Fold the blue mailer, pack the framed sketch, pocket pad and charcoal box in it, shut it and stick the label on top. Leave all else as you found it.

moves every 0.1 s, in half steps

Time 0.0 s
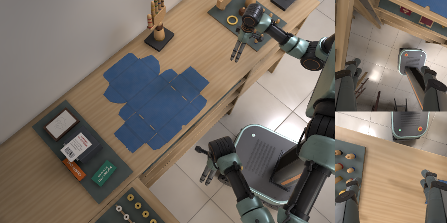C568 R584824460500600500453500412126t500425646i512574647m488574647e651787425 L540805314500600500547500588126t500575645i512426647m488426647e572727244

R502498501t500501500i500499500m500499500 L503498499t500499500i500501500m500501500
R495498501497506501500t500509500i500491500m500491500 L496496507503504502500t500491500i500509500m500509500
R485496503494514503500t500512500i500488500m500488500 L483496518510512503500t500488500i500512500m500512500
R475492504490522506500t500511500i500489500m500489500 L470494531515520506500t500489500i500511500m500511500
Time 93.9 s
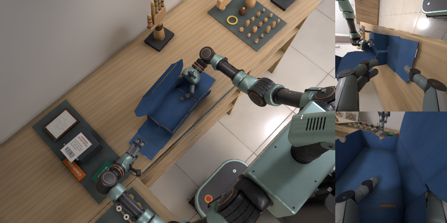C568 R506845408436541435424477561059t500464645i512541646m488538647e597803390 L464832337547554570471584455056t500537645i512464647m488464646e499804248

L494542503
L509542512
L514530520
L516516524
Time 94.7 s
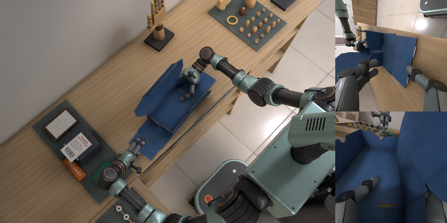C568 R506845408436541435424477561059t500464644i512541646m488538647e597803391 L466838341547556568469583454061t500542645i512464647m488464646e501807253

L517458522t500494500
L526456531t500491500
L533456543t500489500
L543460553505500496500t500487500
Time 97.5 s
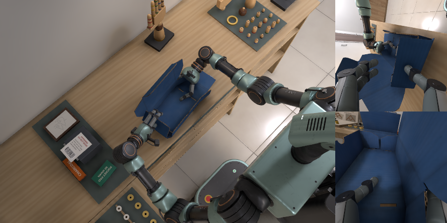C568 R506845409437543435423482561058t500464645i512540646m488538647e595801391 L485814365547549573477587456057t500538646i512464647m488464646e509813269

L524506535503498495500t500496500i500503500m500503500
L494518499502498497500t500492499i500506499m500506500
L469518463502498497500t500487497i500511498m500511498
L451512441t500501500i500501500m500501500
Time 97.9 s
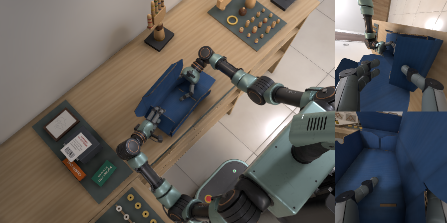C568 R506845409437543435423482561058t500463645i512540646m488538647e595801391 L486816367547547575480588457043t500529644i512470646m488469646e510813269

L445512432499500497500t500506502i500497501
L444516434499500497500t500509502
L447524436499498497500t500506501
L449532437t500502500
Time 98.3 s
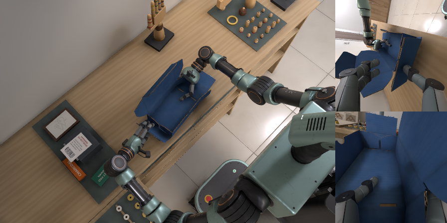C568 R506845409437543435423482561058t500463645i512540646m488538647e595801392 L474819352548546575482588457051t500535646i512467647m488468646e503808255

L452538437501500498500t500499500
L455542434501500498500
L460544437499498497500
L465544442
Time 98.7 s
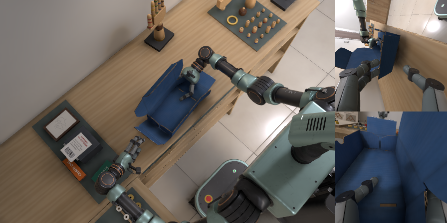C568 R506845409437543435423482561058t500463645i512540646m488538647e595801392 L465827337548545576484589457051t500535646i512467647m488467646e499803245

L477530463
L493510489
hold
hold
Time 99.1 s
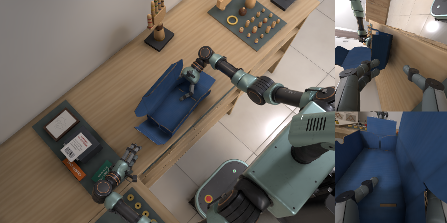C568 R506845409437543435423482561058t500463645i512540646m488538647e595801392 L462831332548545576484589457051t500535646i512467647m488467646e499802243

L515514525513500494500t500496500i500503500m500503501
L529526545527500490500t500495499i500504499m500503500
L537526555529500490500t500497500i500503500
L534514553524500491500t500499500
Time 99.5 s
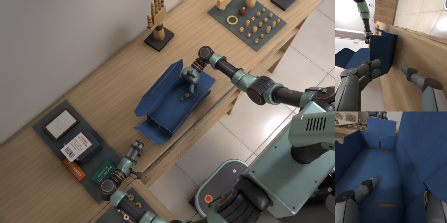C568 R506845409437543435423482561058t500463645i512540646m488538647e595801392 L467834339550531581489595471044t500531645i512470646m488470647e503807249

L536498554516500496500
L537484555509500501500
L541482557503502502500
L542488559501502503500
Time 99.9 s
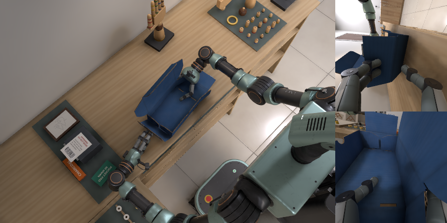C568 R506845409437543435423482561058t500464645i512540646m488538647e595801392 L475832351551523583490597479044t500531646i512470647m488470646e508811255

L542490559499500506500
L540494558497500510500
L535498551489500514500
L527502541480500518500
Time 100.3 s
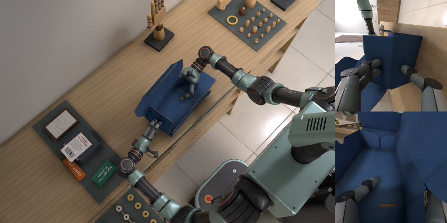C568 R506845409437543435423482561058t500463645i512540646m488538647e595801392 L484831362549529582483596476044t500531646i512470647m488470646e514815262

L519504527475498522500
L512508519474496524500
L508516514473494521500
L509524512472492516500
